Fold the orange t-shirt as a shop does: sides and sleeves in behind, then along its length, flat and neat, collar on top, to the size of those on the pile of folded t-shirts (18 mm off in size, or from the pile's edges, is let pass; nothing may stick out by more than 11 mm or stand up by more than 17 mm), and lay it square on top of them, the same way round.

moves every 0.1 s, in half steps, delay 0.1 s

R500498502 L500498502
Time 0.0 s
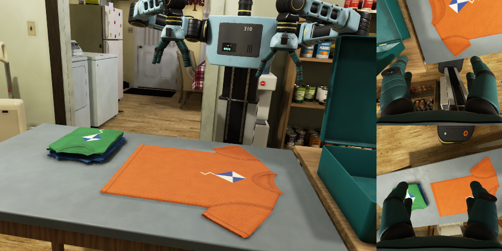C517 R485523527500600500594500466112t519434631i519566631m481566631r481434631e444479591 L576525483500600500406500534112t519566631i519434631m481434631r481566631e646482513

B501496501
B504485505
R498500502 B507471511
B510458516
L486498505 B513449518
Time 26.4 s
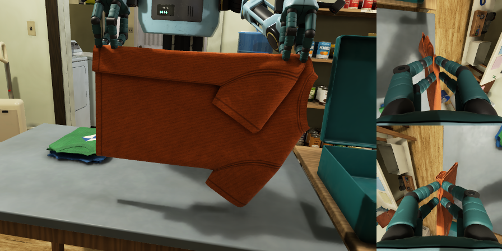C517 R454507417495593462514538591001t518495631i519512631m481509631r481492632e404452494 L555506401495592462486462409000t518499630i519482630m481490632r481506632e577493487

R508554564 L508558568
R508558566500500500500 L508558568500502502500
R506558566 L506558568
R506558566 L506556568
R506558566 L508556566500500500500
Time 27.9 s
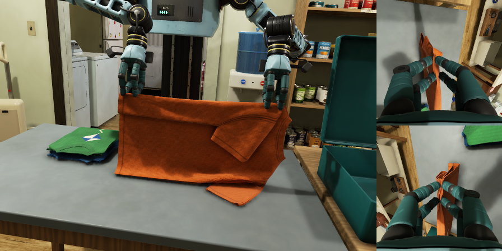C517 R460542455494592461514539591001t518495631i519512631m481509631r481492632e395467499 L561542440494592461486460409000t519499630i519483630m481490631r481506632e601502530

R508558566 L508558566
R508558566 L508558566
R508558566 L508556566
R506558566496500500500 L508556564498500500500
R506558564494500501500 L508558566494500501500
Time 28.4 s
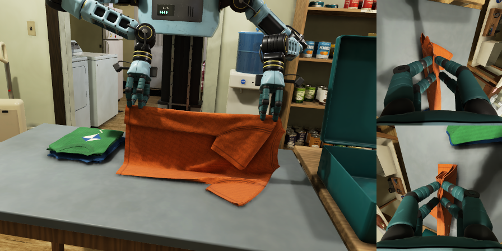C517 R461553467493592460514540591001t518495631i519512631m481509631r481492632e396473499 L563553451494591460486459410000t519499630i519483630m481490631r481506632e602501541

R506558564492500501500 L508558566492500501500
R508558566492500501500 L508558568492500501500e481500580
R508558566492500501500 L508558566492500501500e471506581
R508558566492500501500 L508558566492500501500
R508558566492500501500 L508558566492498501500
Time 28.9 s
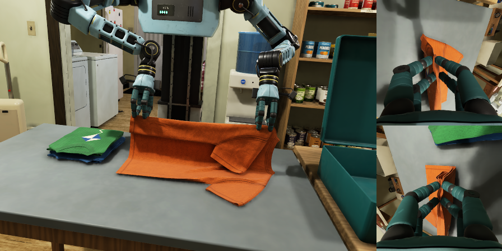C517 R463566480493589456514545588001t518495631i519512631m481509631r481492632e400484501 L565566465492589455486455412000t519499630i519483629m481490631r481506632e599501559

R508558566492500501500 L508558566492500501500
R508558566492500501500 L508558566492500501500
R508558566492500501500 L508558566490500501500e462496566
R508558566490500501500 L506556566490500501500e446504569
R508558566490500501500e520568538 L508556566490500501500e434510570
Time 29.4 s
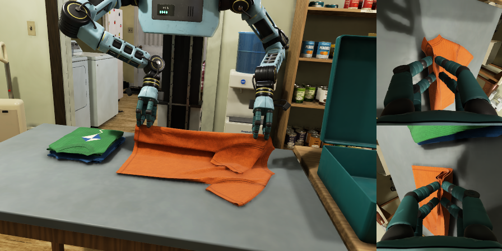C517 R465578492492587451513550586001t518494631i519511631m481509631r481492632e405495504 L567578477492586450487450415000t519499630i519483629m481490631r481506632e592500572

R508556564492500501500e513572551 L508554564492500501500e433508562
R506554562492500501500e507572560 L507554560492500501500e440506552
R505548556e509560553 L505550556494498499500e448504541
R505544550494500501500e509550549 L504544548494498499500e457502532
R506536542494500501500e508542543 L506536542494500501500e466500525
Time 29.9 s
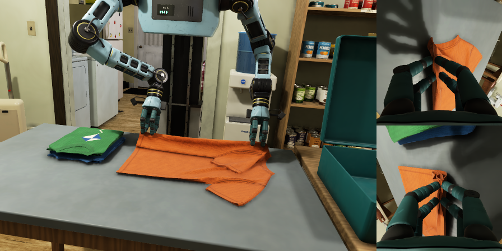C517 R467588503491584447513554583001t518494631i519511631m481509631r481492632e407506512 L568588488491584446487445417000t519499630i519483629m481490631r481506632e583501581

R505530534e505534538 L505530534
R503524528496500500500 L505524528496500500500
R502518520 L502518520
R499512512 Le489502507
hold
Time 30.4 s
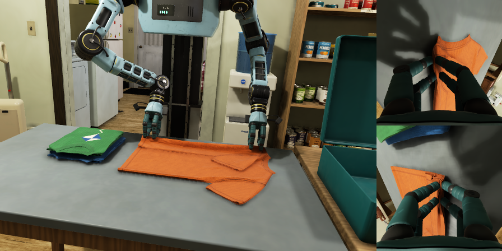C517 R468594510491582444513557581001t518494631i519511631m481509631r481492632e409513519 L569594494491582444487443419000t519499630i519483629m481490631r481506632e578501585

hold
L500500502
hold
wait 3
R500500498 L500500500
hold
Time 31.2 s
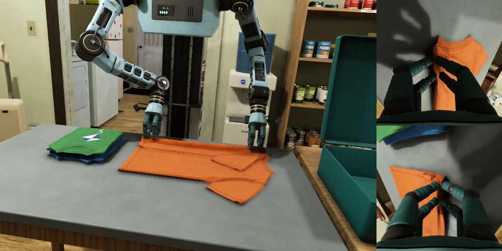C517 R468595510491582444513557581001t518494631i519511631m481509631r481492632e409514519 L569595495491582444487443419000t519499630i519483629m481490631r481506632e577502586

hold
R500500500
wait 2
R500500504498500500500 L498500502498500500500
R501502506496500500500e497508516 L501502506496500500500e492498505
R501504510494500501500e496512524 L501504510e491498507
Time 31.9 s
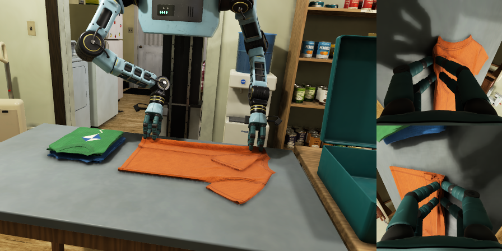C517 R468595510491582444513557581001t518494631i519511631m481509631r481492632e410514519 L569595495491582443487443419000t519499630i519483629m481490631r481506632e577502585

R499504514494500501500e497516528 L501504514494500501500e491496509
R500506518494500501500 L501504516494500501500e495494509
R502506518494500501500 L501504516494500501500e497494508
R501504514494500501500 L501504514494500501500e499494506
R501504512 L501504512e498496504
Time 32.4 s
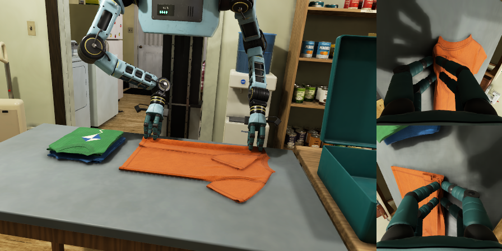C517 R469596513490580440512561579001t518494631i519511631m481509631r481492632e410517524 L570596498491579440488439421000t519499630i519483629m481490631r481506632e576501587

Le498498502
hold
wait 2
Rt500529480i500459468m500459466r500541465 Lt500474480i500539475m500543466r500460465
R498498502t500520487i500468479m500469478r500531477 L498498502t500484488i500531484m500533478r500470477
Rt500499497i500491495m500492494r500507494 Lt500506498i500512497m500509494r500495494e492500505
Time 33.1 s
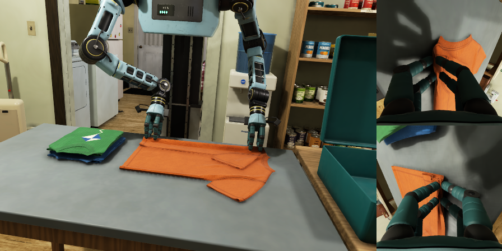C517 R469596514490579440512561578001t518494631i519511631m481509631r481492632e410517525 L570596498490579439488438422000t519499630i519483629m481490631r481506632e576500587

R498498504t500485500i500509500m500512500r500488499 L500496504t500522500i500496501m500489499r500515499
R500498504t500483501i500513501m500515501r500485500 Lt500523501i500492502m500485500r500518500
Rt501483501i500516502m500517501r500483500 Lt500520501i500488503m500483501r500518501
R500496502t500493500i500508501m500509500r500491500 L498498502t500507501i500493502m500492501r500509501
Rt500499500m500502500r500497500 L498496502i500498500m500498500r500502500
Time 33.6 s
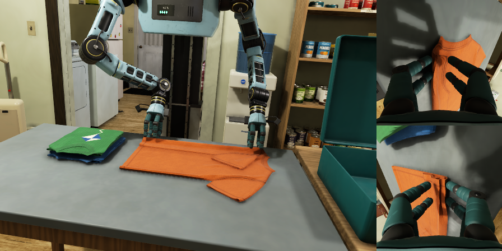C517 R469596514490579440512561578032t519475631i519523631m481524631r481476631e410517525 L570596499491579439488438422032t519525631i519477631m481476631r481524631e575500588

R498496502t500502500r500501500 L498496504t500498500
Lm500501500
hold
hold
R500500502
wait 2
R500498504 L500496504
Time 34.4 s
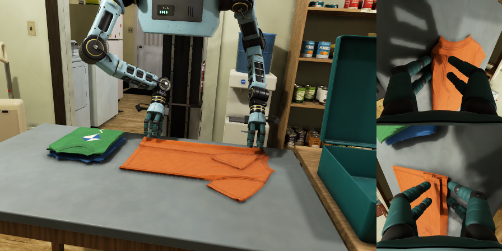C517 R469595515490579440512561578031t519477631i519524631m481523631r481477631e410517525 L570595499490579439488438422030t519524631i519477631m481477631r481524631e575500589

R499494508 L501492508
R501488514502500500500 L501488514502500500500
R502484520504500500500 L502484518504500500500
R502478520506500499500 L502478520506500499500e484484520
R499474516508500497500 L501472516508500499500
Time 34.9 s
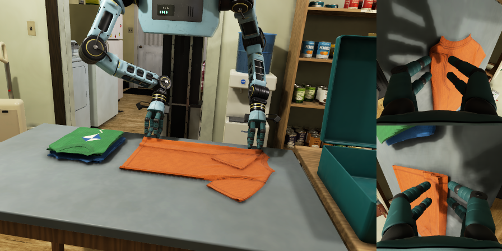C517 R469594517490580441512560579031t519477631i519524631m481523631r481477631e410517525 L570593502491580440488440421030t519524631i519477631m481477631r481524631e575498590

R501468510510500497500 L499468510510500499500
R498464504512500497500 L499464506514500497500e462496520
R498462500514500499500 L500462500516500497500e453504516
R500460498516500499500 L500460500516500497500e445508515
R500460498516500499500 L500458498516500497500e445512511
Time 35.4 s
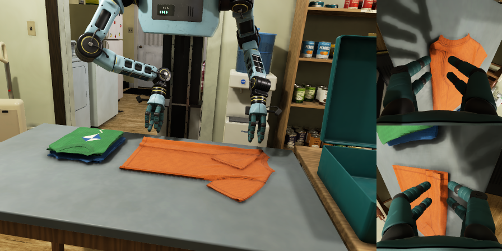C517 R469586519492585448513553584031t519477631i519524631m481523631r481477631e406515523 L571586503492585448487447416030t519524631i519477631m481477631r481524631e567496595

R500458498516500497500 L500458500516500499500e446512507
R500460500514500497500 L500460498514500499500e454514502
R498464500514500499500 L500466500512500499500e464512499
R500472500510500499500 L498472500510500499500e470510499
R500480500508500499500 L498478500e476508498
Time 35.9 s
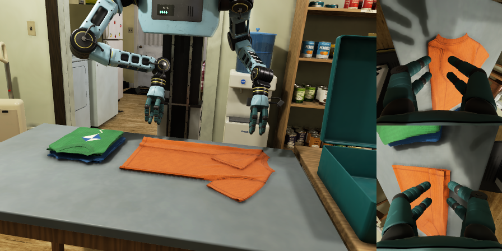C517 R469579519493590456514544588031t519477631i519524631m481523631r481477631e403512521 L571579503493589456486455412030t519523631i519477631m481477631r481524631e560498595

R500488500 L500486500504500500500
hold
hold
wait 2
R498498496t500501500i500499500 L496498496502500498500t500498499i500504499m500504499r500496499
R497496492502500500500 L493496491504502498500t500494498i500510497m500510497r500490497
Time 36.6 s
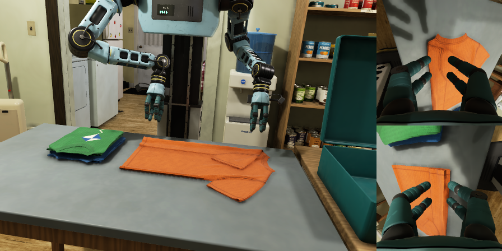C517 R469577519493591458514542590031t519477631i519524631m481523631r481477631e402511521 L571577503493590458486457411030t519523631i519477631m481477631r481524631e557499595

R497492486506500499500 L490492483506502497500t500498499i500504499m500504499r500496499
R496488480508500499500 L490488475508504497500t500501501i500497501m500497501r500502501
R495484472510500497500 L487484467510504497500
R495480468512500497500 L482482459512506497500
R495478462514500497500 L480478452514506497500
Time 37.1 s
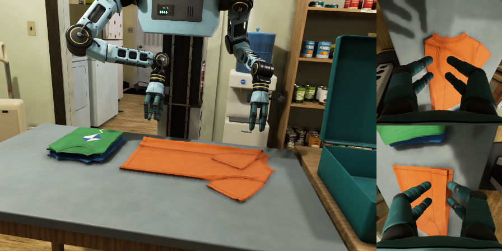C517 R469576516494592462514539591029t519478631i519523631m481523631r481477631e400509519 L569576500494592462484461409026t519522631i519480630m481479631r481520631e557503593

R494476456514498499500 L475478446516508495500
R491478451516500499500 L472478440518508494500r500501500
R491478447518500496500 L472478436517510492500
R491482447520500496500 L470482434518510494500e540556408
R491486447518500496500 L470486432518510494500e553546403
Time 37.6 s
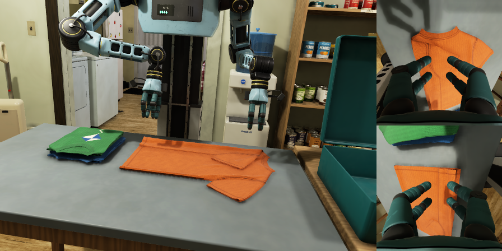C517 R468572507495596471515529595029t519478631i519523631m481523631r481477631e396503516 L564572489495596472478472407028t519522631i519478631m481477631r481522631e561513581

R493492446514500497500 L470492432516512495500e561534400
R493496446512500499500 L470494434512514495500e563524402
R493498446508500499500 L470496434508516497500e560516404
R491498447508500499500 L470496436506516497500e554510405
R491500447506500499500 L470498434506516497500e547504403
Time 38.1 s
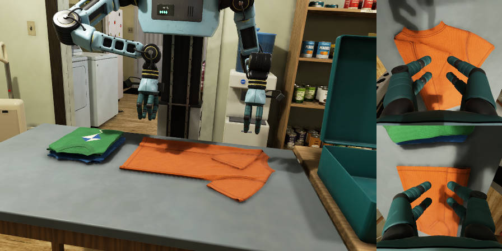C517 R466570495497598482515518597029t519478631i519523631m481523631r481477631e394497513 L557570475497598482468482407028t519522631i519478631m481477631r481523631e574521557

R491500447506500497500 L470498434506516497500e541500400
R491500447506500497500 L470498434506518497500e535496398
R491500447506500497500 L468498435506518497500e527492399
R491500447508500499500 L468500435506516497500e519488400
R491500447506500499500 L468500435506516497500e511486403
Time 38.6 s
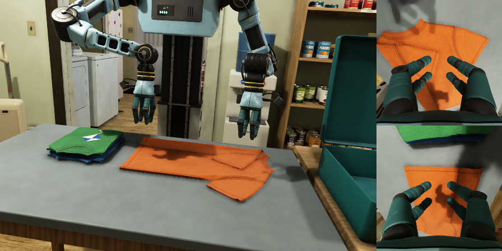C517 R464570486498599486515514598029t519478631i519523631m481523631r481477631e394495511 L552570463498599487458487410028t519522631i519478631m481477631r481523631e580521541

R491502447506500499500 L468500435506516499500e505484403
R491502447506500499500 L468502435506516499500e497482406
R491504447506500497500 L468502435506516499500e491480406
R491502447506500497500 L468504435506516497500e484478409
R491504447506500497500 L468504433506516497500
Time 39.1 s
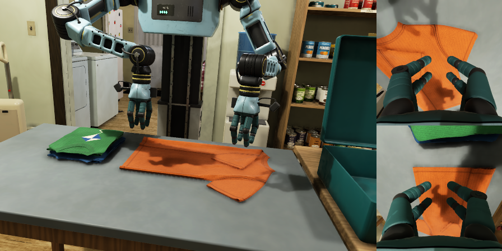C517 R462571473499600492515508599029t519478631i519523631m481523631r481477631e397493507 L544571448498600493447493415028t519522631i519478631m481477631r481523631e580517518

R491504447506500499500 L466504433506516497500
R491506447506500499500 L466502435506516497500
R491506451506500499500 L466502439504516498500
R492506455506500499500 L469504445504514498500
R494506460 L473504450502512500500e464476441
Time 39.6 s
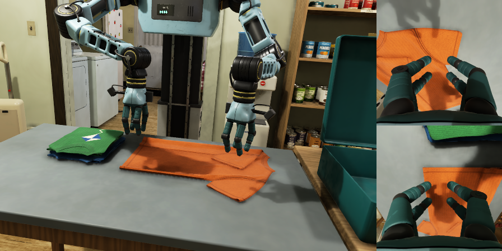C517 R461572464499600496515504599029t519478631i519523631m481523631r481477631e400493505 L539572436499600497439498421028t519522631i519478631m481477631r481523631e573514506

R493506467504500500500 L478504460502510500500e469476447
R495504472 L483502465502508500500
R496504478 L486502475502506498500
R497502486502500500500 L488502481502506498500
R497502492
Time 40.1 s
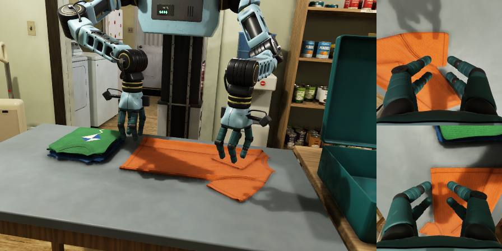C517 R460574456500600500515500599029t519478631i519523631m481523631r481477631e404493503 L534574427500600500433500425028t519522631i519478631m481477631r481523631e566510497

hold
hold
R500498502
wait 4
R500498504
hold
hold
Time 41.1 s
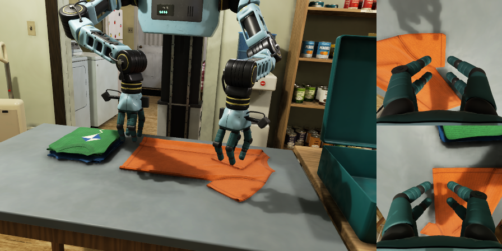C517 R460574455500600500515500599029t519478631i519523631m481523631r481477631e405493502 L533574426501600500432501427028t519522631i519478631m481477631r481523631e564509495

hold
hold
R498508502e500508498 L498508502e498508498
R498524502e500524498 L498524502e498524498
R498544502e502542500 L500544502e498542498
R500560502e504556500 L500560502e496552498
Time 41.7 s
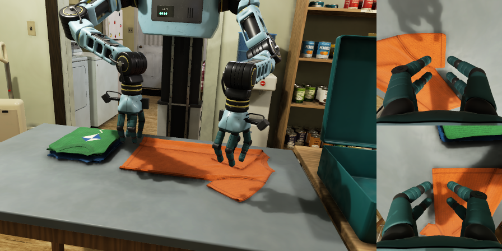C517 R460577455500600500515500599029t519478631i519523631m481523631r481477631e405496502 L533577426501600500432501427028t519522631i519478631m481477631r481523631e564513495

R500568502e506562501 L500566502e494558499
R500566502e504562502 L498564502e496558498
R500560502e502560500 L500560502e498558498
R500552502e498558500 L500550502e500558498
R500536502e496546498 L500536502e502550498
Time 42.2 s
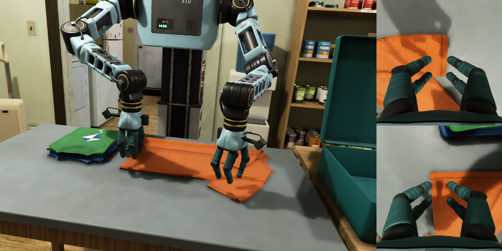C517 R460590455500600500515500599029t519478631i519523631m481523631r481477631e405508502 L533590426501600500432501427028t519522631i519478631m481477631r481523631e564524495

Le500530498
hold
hold
hold
R498504504 L500502504
R500506504 L500506504
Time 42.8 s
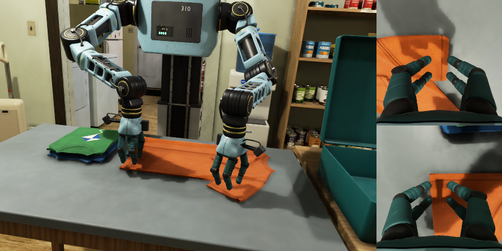C517 R460592455500600500515500599029t519478631i519523631m481523631r481477631e405511502 L533593425501600500432501427028t519522631i519478631m481477631r481523631e564528495

R500510504 L500510504
R500514502 L500512504
R498516502 L500514504498500502500
R498518502 L501516506
R500520504498500498500 L503518506
